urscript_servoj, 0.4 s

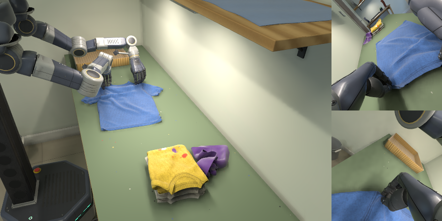R joints -2 63 -86 67 82 -51 -32, 416 177 814, 0 -1 -100, -7 100 -1, 0, tips 15 34 125, 21 48 125, 4 48 126, -12 47 122, -28 49 110. L joints 20 59 -36 33 70 -84 -88, 612 177 813, 1 -5 -100, -11 99 -5, 0, tips 14 -39 125, 20 -50 125, 4 -48 126, -13 -48 122, -28 -49 109. Torso joints 567. Base. Camera 370 -1225 1563, 24 79 -56, 96 -28 1
servoj([-0.0354, 1.1004, -1.4967, 1.1659, 1.4368, -0.8839, -0.5650]) # right
rq_move(255) # right
set_thumb([0.015, 0.034, 0.125]) # right
set_index([0.021, 0.048, 0.125]) # right
set_middle([0.004, 0.048, 0.126]) # right
set_ring([-0.012, 0.047, 0.122]) # right
set_little([-0.028, 0.049, 0.110]) # right
servoj([0.3432, 1.0238, -0.6235, 0.5765, 1.2162, -1.4637, -1.5390]) # left
rq_move(255) # left
set_thumb([0.014, -0.039, 0.125]) # left
set_index([0.020, -0.050, 0.125]) # left
set_middle([0.004, -0.048, 0.126]) # left
set_ring([-0.013, -0.048, 0.122]) # left
set_little([-0.028, -0.049, 0.109]) # left
set_torso([0.567])
set_base([0.000, 0.000, 0.0000])

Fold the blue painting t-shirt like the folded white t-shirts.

servoj([-0.0983, 1.0885, -1.4793, 1.0959, 1.4384, -0.8621, -0.5829]) # right
set_thumb([0.017, 0.049, 0.120]) # right
set_index([0.020, 0.041, 0.122]) # right
set_middle([0.005, 0.043, 0.123]) # right
set_little([-0.028, 0.050, 0.109]) # right
servoj([0.3563, 1.0300, -0.6147, 0.5225, 1.2167, -1.4578, -1.5904]) # left
set_thumb([0.016, -0.056, 0.118]) # left
set_index([0.020, -0.040, 0.121]) # left
set_middle([0.004, -0.043, 0.123]) # left
set_base([0.000, 0.000, 0.0004])
